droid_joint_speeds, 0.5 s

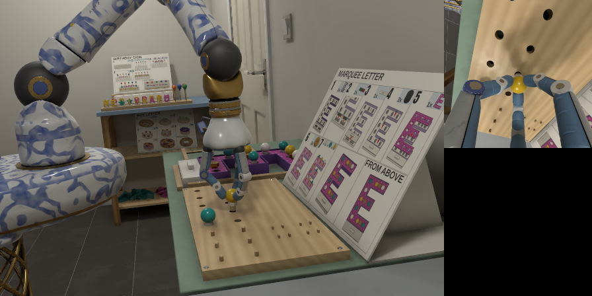R joints 15 44 -52 112 47 48 -63, 309 -351 40, 1 0 -100, 87 -50 1, 19, tips 0 -16 145, 15 9 145, -16 9 145. Torso joints 516. Base. Camera -128 -1035 304, 51 83 -21, 84 -54 -7

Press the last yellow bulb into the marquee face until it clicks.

[-0.50, -0.14, -0.31, 0.15, -0.06, 0.12, 0.68, 0.97, 0.000, 0.000, 0.000, -0.002, 0.000, 0.000, 0.002, -0.003, -0.003, 0.000, 0.000, 0.000, 0.000]
